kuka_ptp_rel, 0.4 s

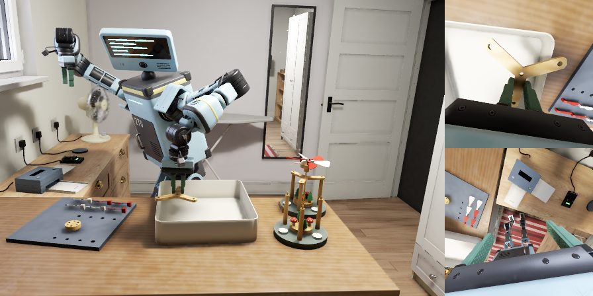R joints 138 28 -77 89 -60 115 -109, 412 -132 490, 0 0 -100, 0 -100 0, 110. L joints 52 123 -64 119 105 -57 -127, 221 582 165, 1 0 -100, 81 -58 0, 21. Torso joints 472. Base. Camera 809 1664 666, -56 -78 -27, -82 58 3

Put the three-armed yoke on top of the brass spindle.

L: PTP_REL {A1 6.50, A2 10.86, A3 -13.41, A4 -5.42, A5 8.40, A6 1.09, A7 -8.27}
L: GRIP(0.2)
